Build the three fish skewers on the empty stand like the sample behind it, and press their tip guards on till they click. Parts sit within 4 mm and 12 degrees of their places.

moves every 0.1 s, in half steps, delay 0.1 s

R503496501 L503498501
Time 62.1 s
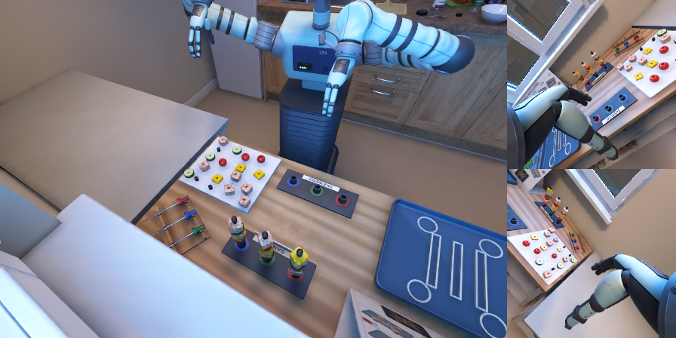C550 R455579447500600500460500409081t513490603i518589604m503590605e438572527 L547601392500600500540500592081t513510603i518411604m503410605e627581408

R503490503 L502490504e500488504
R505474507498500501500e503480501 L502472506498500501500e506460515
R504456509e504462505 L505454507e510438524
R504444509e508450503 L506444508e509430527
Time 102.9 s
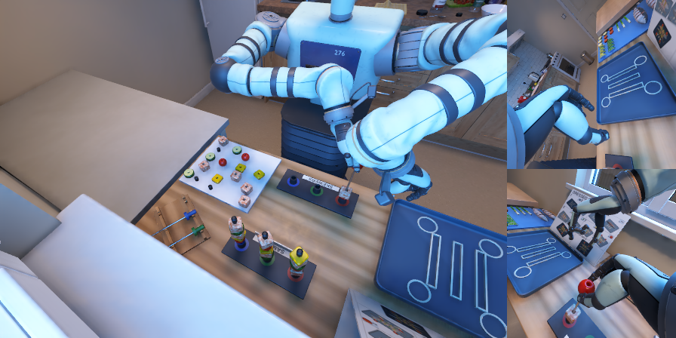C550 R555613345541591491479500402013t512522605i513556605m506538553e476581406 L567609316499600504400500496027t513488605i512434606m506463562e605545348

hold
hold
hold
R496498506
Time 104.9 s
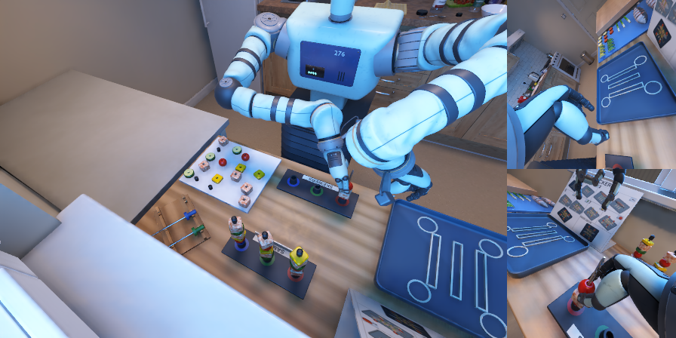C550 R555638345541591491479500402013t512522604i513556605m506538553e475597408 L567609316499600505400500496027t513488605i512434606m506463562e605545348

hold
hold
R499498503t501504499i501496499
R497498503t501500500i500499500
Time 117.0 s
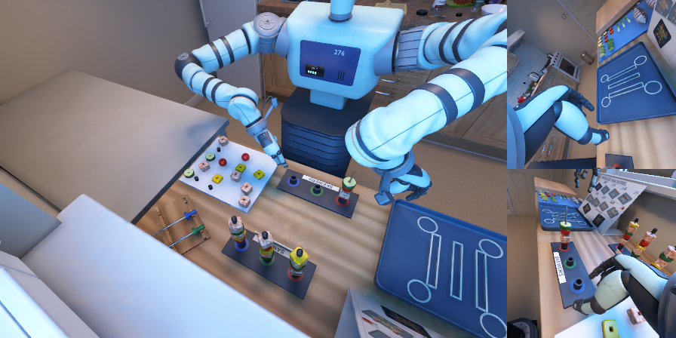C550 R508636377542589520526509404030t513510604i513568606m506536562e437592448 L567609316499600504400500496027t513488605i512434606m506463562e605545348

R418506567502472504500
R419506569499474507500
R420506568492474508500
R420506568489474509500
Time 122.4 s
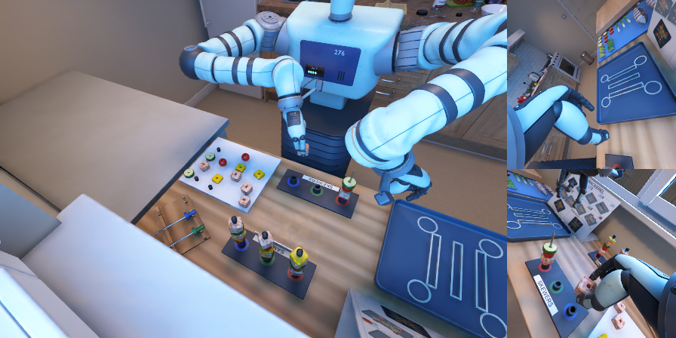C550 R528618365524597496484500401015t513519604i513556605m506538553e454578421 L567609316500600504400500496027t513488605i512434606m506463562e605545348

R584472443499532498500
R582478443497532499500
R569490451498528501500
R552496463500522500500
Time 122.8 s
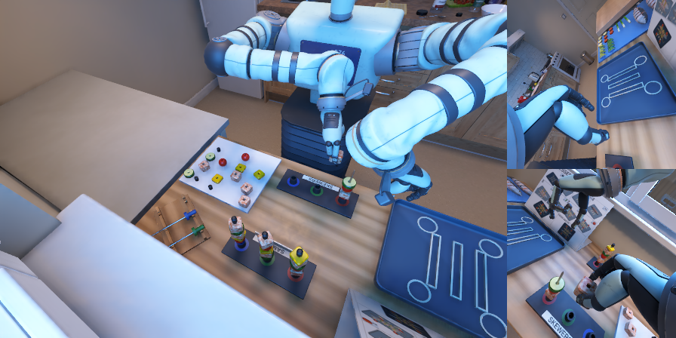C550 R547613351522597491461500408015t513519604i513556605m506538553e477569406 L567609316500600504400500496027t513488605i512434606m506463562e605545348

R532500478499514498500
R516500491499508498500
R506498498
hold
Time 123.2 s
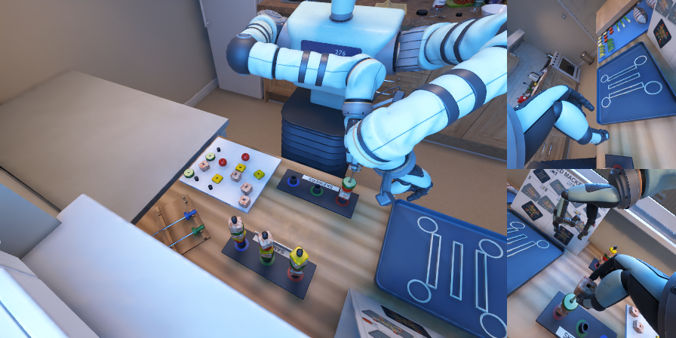C550 R555613345521597488450500413015t513519604i513556605m506538553e490567402 L567609316499600505400500496027t513488605i512434606m506463562e605545348

hold
hold
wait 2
R496496506
hold
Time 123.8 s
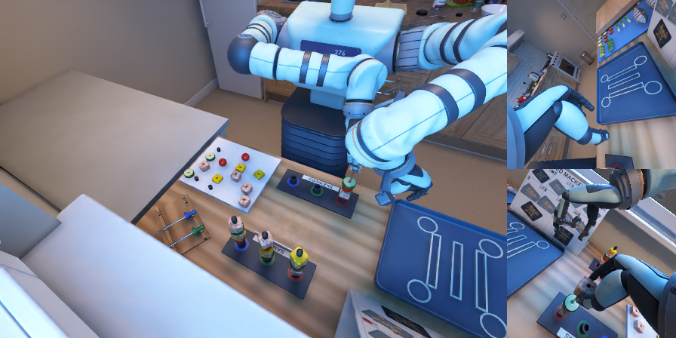C550 R556613345521597488450500413015t513519604i513556605m506538553e490567402 L567609316499600505400500496027t513488605i512434606m506463562e605545348

hold
hold
R499506503
R499516503501500502500
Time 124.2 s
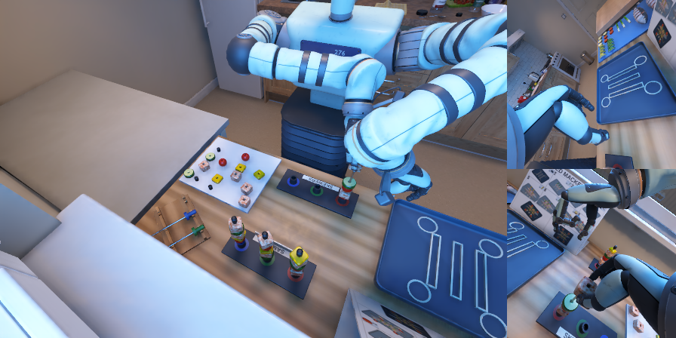C550 R555613345521597488450500413015t513519604i513556605m506538553e490567402 L567609316499600504400500496027t513488605i512434606m506463562e605545348

R499520503
R499520503
R499524503
R500530504
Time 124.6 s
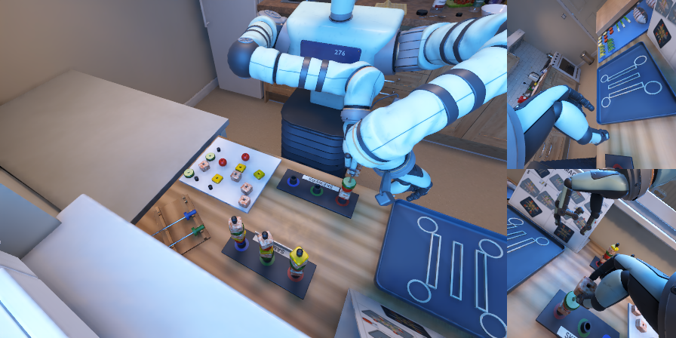C550 R555619345520597489450500413015t513519604i513556605m506538553e490570402 L567609316499600505400500496027t513488605i512434606m506463562e605545348

R500536504
R500536504
R499526503
R499514503
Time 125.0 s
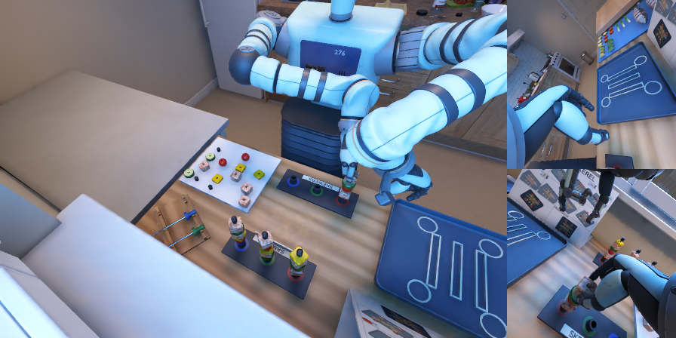C550 R555626345520597489450500413015t513519604i513556605m506538553e490574401 L567609316499600504400500496027t513488605i512434606m506463562e605545348

R499504503
hold
hold
Rt501504499i500496499
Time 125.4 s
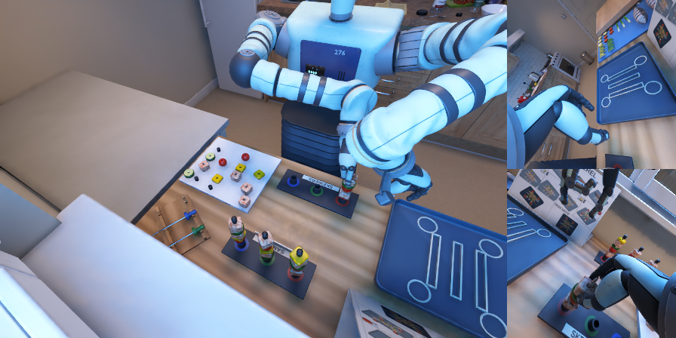C550 R555628345520597489450500413015t513519604i513556605m506538553e490576401 L567609316499600504400500496027t513488605i512434606m506463562e605545348

R498498505t499500500i500499500
R496498506t500499500i500501500
Rt500499500i500502500
R495496504t500498500i500502500
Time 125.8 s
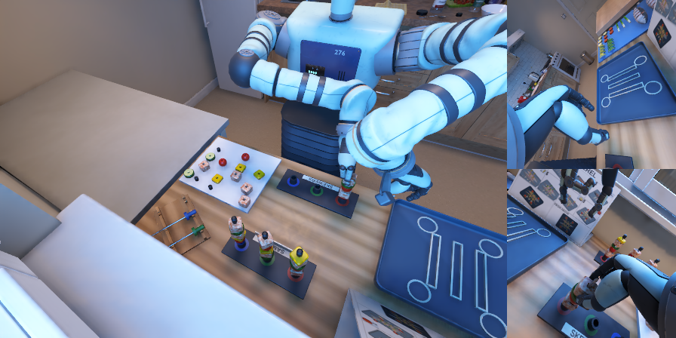C550 R554628345520597489450500413017t513518605i513558605m506538553e490576401 L567609316499600505400500496027t513488605i512434606m506463562e605545348

R491496508t500497500i500503500
R477494516500498500500t500492500i500509500m500499503
R460494523502494499500i500510500m500499506
R439494526506486498500i500507500m500499507
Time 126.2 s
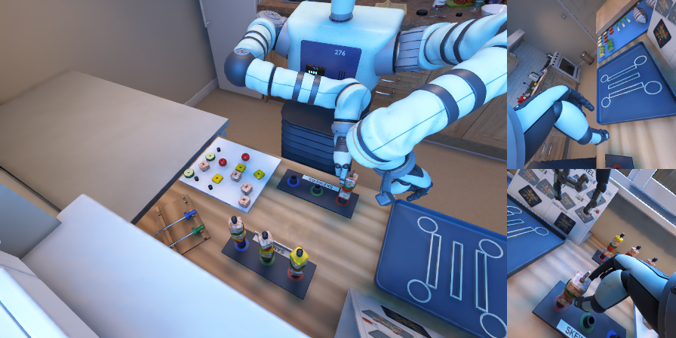C550 R551628347520597489451500413025t513513605i513564605m506537555e487575402 L567609316499600505400500496027t513488605i512434606m506463562e605545348

R422496526511476495500
R415500525517468493500m499500504
R415504521520462491500
R416504518525460492500
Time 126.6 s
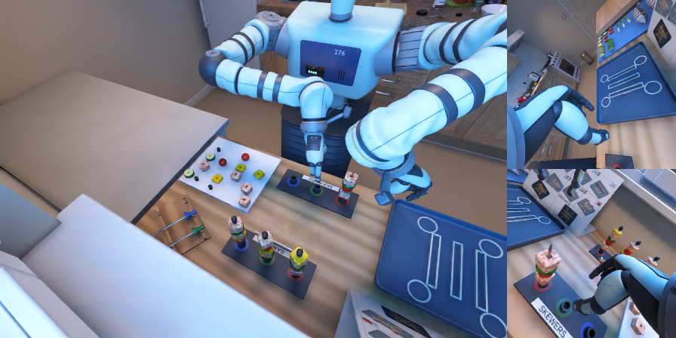C550 R532629353526596506473513404030t513509604i513569605m505536562e463580413 L567609316499600504400500496027t513488605i512434606m506463562e605545348

R416504518526460494500e443528546
R413504520526458495500e456526540
R407506522527454497500e469520530
R401504522524450501500e477514527
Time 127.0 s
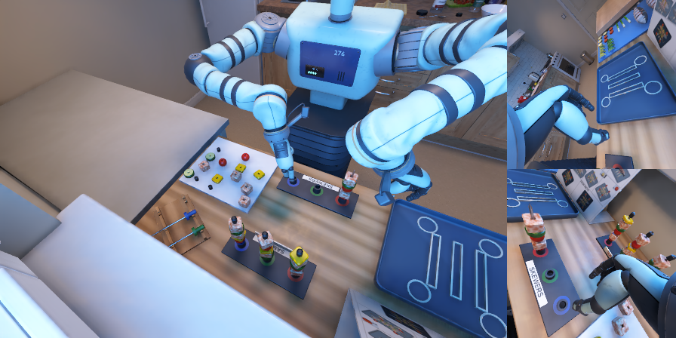C550 R512630358523591533505533406031t513509604i513569605m505536562e452585423 L567609316499600504400500496027t513488605i512434606m506463562e605545348

R395506525520450502500e480514524
R392506528509452501500
R393506530499454498500
R392504533488456497500
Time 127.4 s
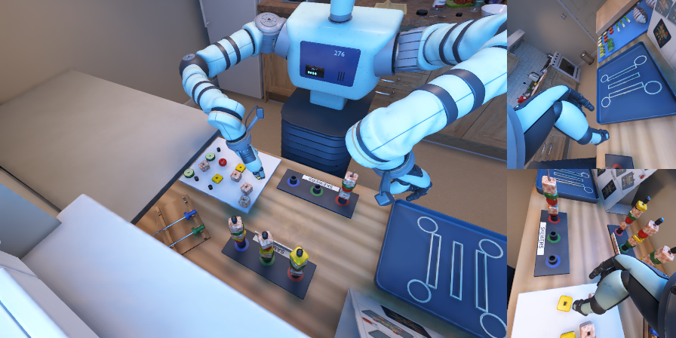C550 R488632363509588546538539416031t513509604i513569605m505536562e446588430 L567609316499600505400500496027t513488605i512434606m506463562e605545348

R392504533480460493500
R398508530475462487500
R406514529471464482500
R426530525473466481500
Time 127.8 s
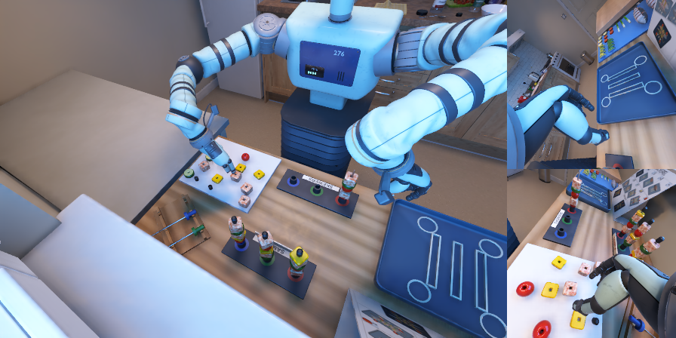C550 R467634368506594533561522424031t513509604i513569605m505536562e440593441 L567609317499600504400500496027t513488605i512434606m506463562e605545348

R449546517477468482500
R475554508485474485500
R494552502491478489500
R503536501496484495500
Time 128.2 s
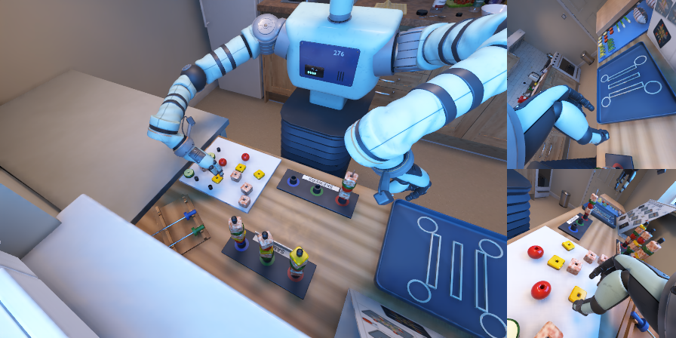C550 R457646371515597520580500439031t513509604i513569605m505536562e441606446 L566609316500600504400500496027t513488605i512434606m506463562e605545348

R503518503498492501500
R503506503
hold
R501498502500500500500
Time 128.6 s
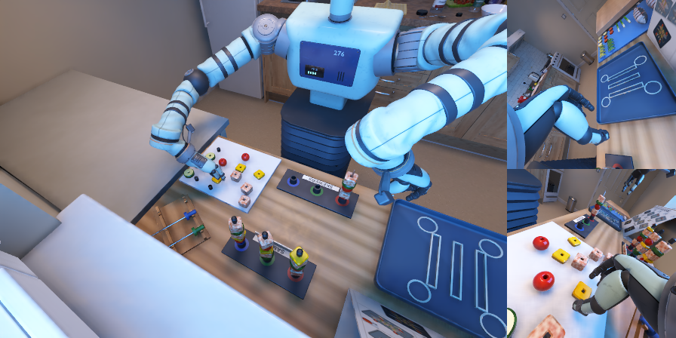C550 R458649371514597520582500442031t513509604i513569605m505536562e442607445 L567609316500600504400500496027t513488605i512434606m506463562e605545348

hold
hold
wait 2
R503496501
R504496500
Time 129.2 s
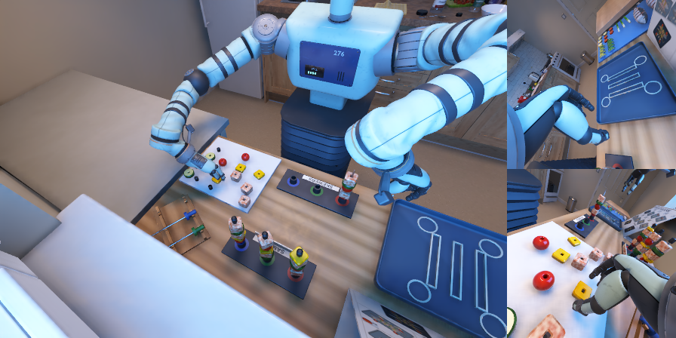C550 R457649371514597520582500442031t513509604i513569605m505536562e442607445 L567609316500600504400500496027t513488605i512434606m506463562e605545348

hold
hold
hold
R503508501t500505500i500495500
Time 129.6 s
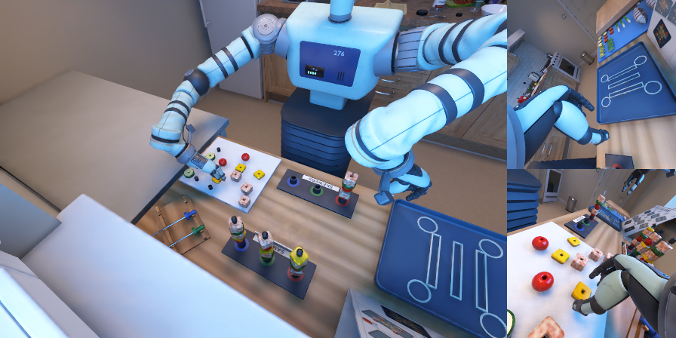C550 R458649370514597520582500442031t513509604i513569605m505536562e442607445 L567609316500600504400500496027t513488605i512434606m506463562e605545348

R503518501
R503516501t500505500i500495500
R503508501t500504500i500495500
R501502502t499504500i499495500
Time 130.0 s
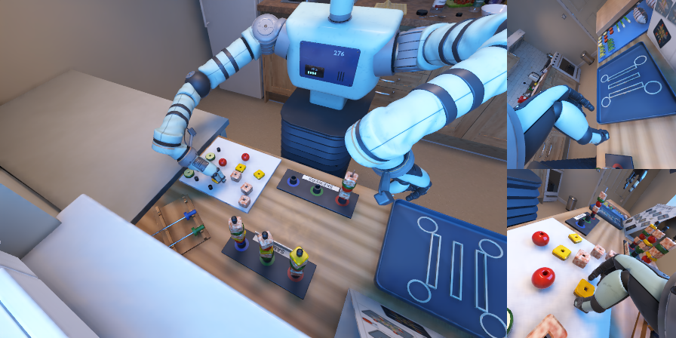C550 R458653370514597520582500442022t513515605i513563606m505536562e443609445 L567609316500600504400500496027t513488605i512434606m506463562e605545348

Rt499504500i499495500
Rt499504500i500494500
Rt499505500i500494500
Rt500501500i501497500
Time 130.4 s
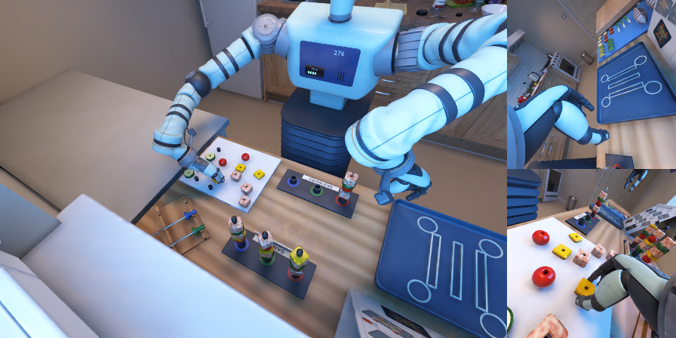C550 R458653370514597520582500442017t513518605i512559606m505536562e443609445 L567609316500600504400500496027t513488605i512434606m506463562e605545348

Rt500505499i501494498m500500499
Rt501509498i501491497m501500497
R503496503
R505478502i501492498m500500497
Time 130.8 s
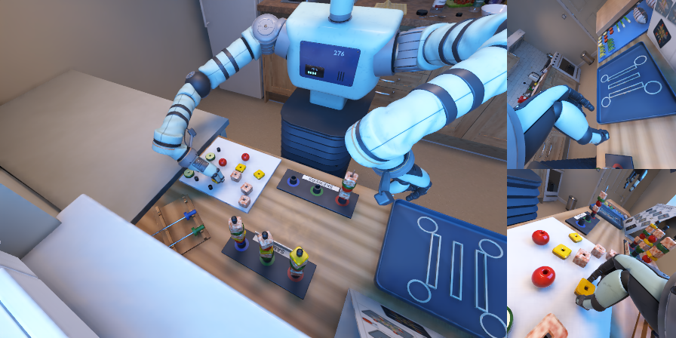C550 R458653370514597520582500442016t513518605i513557605m506536560e443609445 L567609316500600504400500496027t513488605i512434606m506463562e605545348

R507458501500504500500i501493499m500500497
R524454496498510501500t500505499i500496499
R546456491497518503500t500504499m500500498
R567458485495530504500m500501499
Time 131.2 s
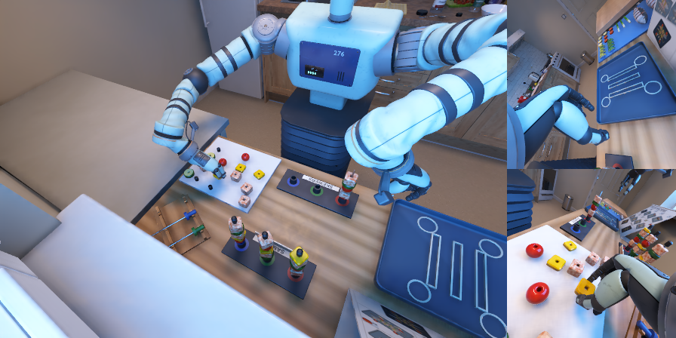C550 R462645369514597518578500438016t513518604i512557605m506536557e441607446 L567609316500600504400500496027t513488605i512434606m506463562e605545348

R585460479493538505500t500505499
R597462478492542508500t500506499i501494499
R599462478493542509500t500507499
R596460477492542508500t501508499i501493499m500500499
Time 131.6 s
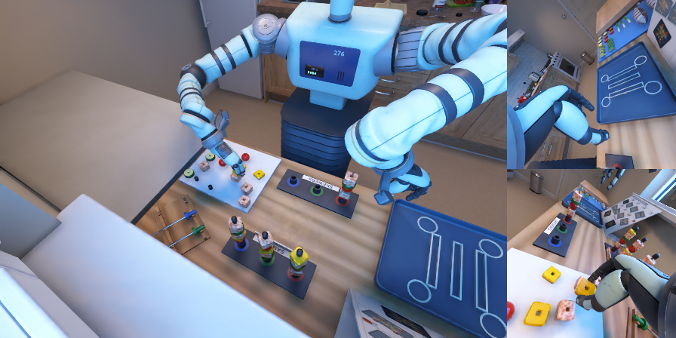C550 R483636364512599509554501416016t513518604i512557605m506537556e440603447 L567609316500600504400500496027t513488605i512434606m506463562e605545348

R593462478494540507500t501509499i501492499m500500498
R589464480497538503500i501491498e524478444
R589466480498538501500m500501498e532480437
R591464479498540501500e541474428
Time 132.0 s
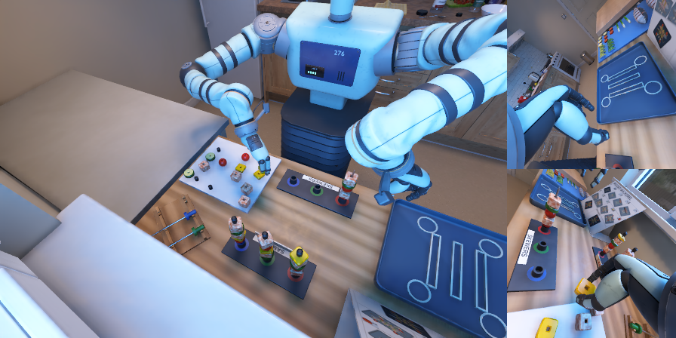C550 R501630359510599504530501405016t513519605i512557605m506537554e442598439 L567609316500600504400500496027t513488605i512434606m506463562e605545348

R593462478499542498500
R596460477500544494500
R600460475501546491500
R603460476498546490500
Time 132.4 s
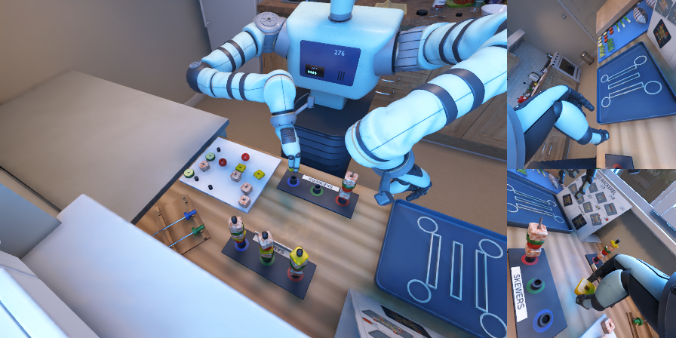C550 R522622354512599500499500400016t513519605i512557605m506538553e454590422 L567609316500600504400500496027t513488605i512434606m506463562e605545348

R601462477497546488500
R597470478496544486500
R589478480495540489500
R572488485494532492500
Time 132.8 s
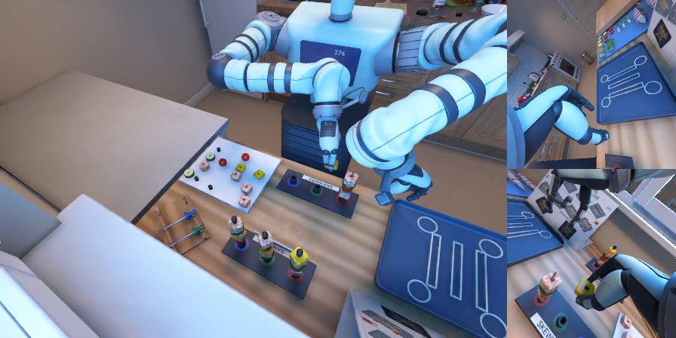C550 R544615348519598493465500406016t513519605i512557605m506538553e473579407 L567609316499600505400500496027t513488605i512434606m506463562e605545348

R554496490496524495500
R535498496498516496500
R519498499499508498500
R507498501t500507498i501493498
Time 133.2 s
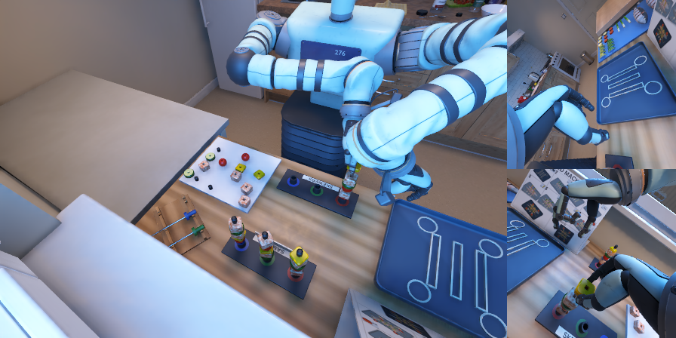C550 R555615345521597488450500413016t513519605i512557605m506538553e488574402 L567609316499600505400500496027t513488605i512434606m506463562e605545348

Rt500505499i501496499m500499501
Rm500499502
Rt500505499m500499503
hold
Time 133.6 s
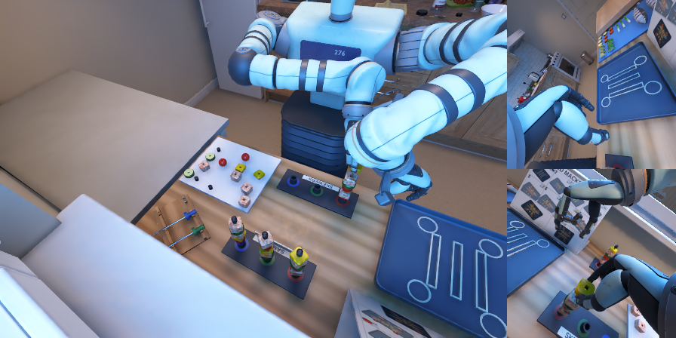C550 R555615345521597488450500413016t513518604i513557605m506537555e490574401 L567609316499600504400500496027t513488605i512434606m506463562e605545348

hold
hold
R497496503
R497496503500502500500
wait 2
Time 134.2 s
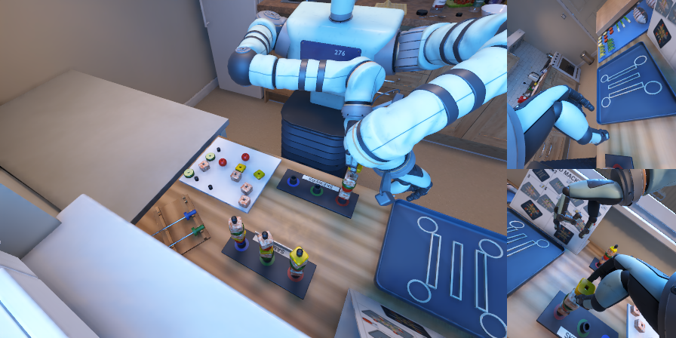C550 R555615345521597488450500414016t513518604i513558605m506537556e489574401 L567609316499600505400500496027t513488605i512434606m506463562e605545348

R499506503499500503500
R499512503500500504500
R499516503
R499518503
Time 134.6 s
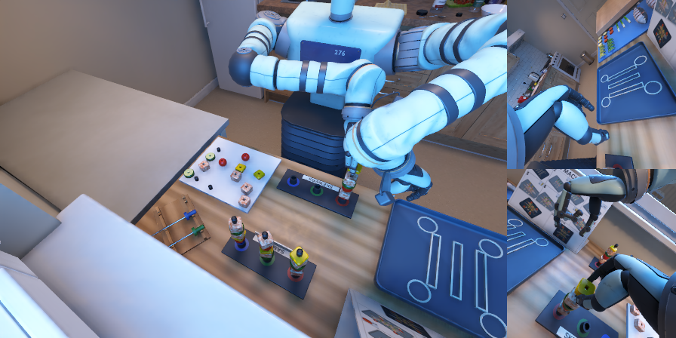C550 R555617345519597488449499414016t513518604i513558605m506537556e490575401 L567609316499600504400500496027t513488605i512434606m506463562e605545348

R500520504
R500522504
R500516504
R499510503
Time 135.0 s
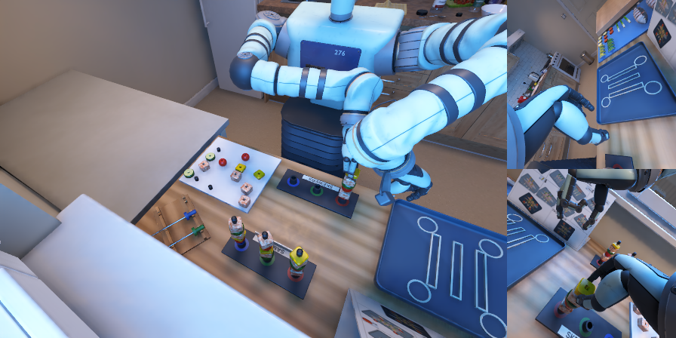C550 R555622345519598488449499414016t513518604i513558605m506537556e490578401 L567609316499600505400500496027t513488605i512434606m506463562e605545348

R499504503
hold
hold
hold
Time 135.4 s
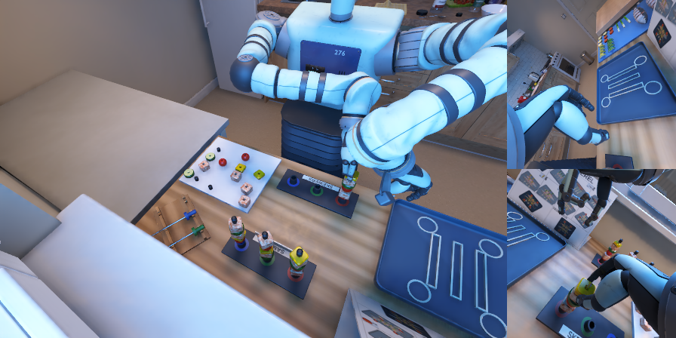C550 R555623345519598488449499414016t513518604i513558605m506537556e490579401 L567609316499600504400500496027t513488605i512434606m506463562e605545348

Rt500502500i500498500
R497498503t501500500i500499500
R496498506t500499500i500501500
Rt500498500i500502500
R496496506t500498500i500502500
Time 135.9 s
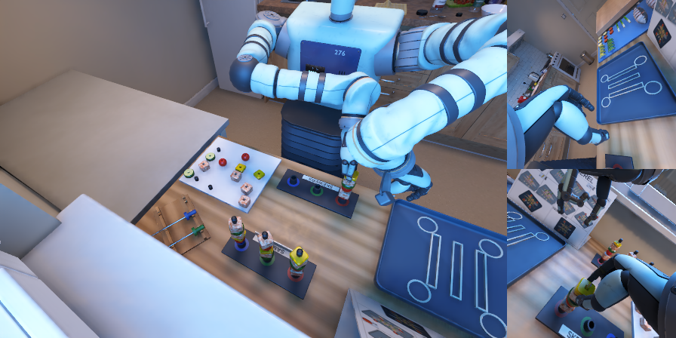C550 R555624346519598488449499414018t513517605i513559605m506537556e489579401 L567609316499600505400500496027t513488605i512434606m506463562e605545348

R491496508t500497500i500503500
R475494517t500496500i500505500m500500502e473506507
R455492528501498502500t500497500i500505500m500500504e452506516
R435494536502490506500m500500505
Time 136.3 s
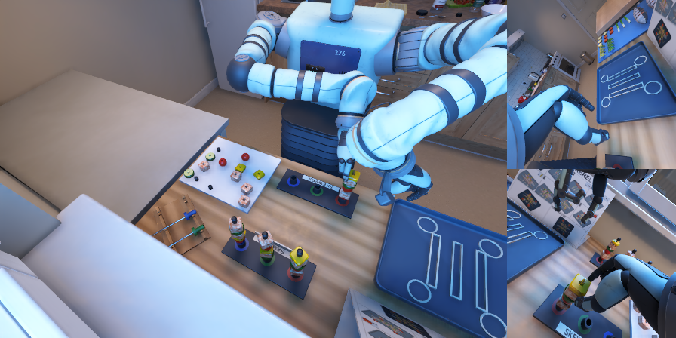C550 R551623348519598488450499414024t513514605i513563606m506537557e483579403 L567609316499600505400500496027t513488605i512434606m506463562e605545348

R418496541507482510500
R403500548513476510500
R393502550519472509500
R387504552522470510500m500500501
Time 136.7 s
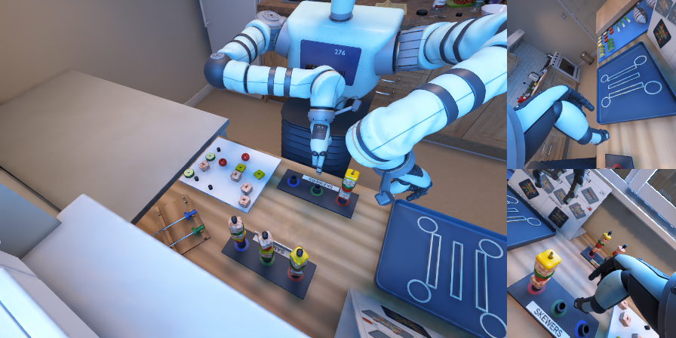C550 R531623357514599497463502407026t513513605i512566606m506537562e463580414 L567609316499600504400500496027t513488605i512434606m506463562e605544348

R387504552524470510500e415516575
R387504552524470511500e426514577
R387504546523470514500e439506576
R384508529520470522500e454506565
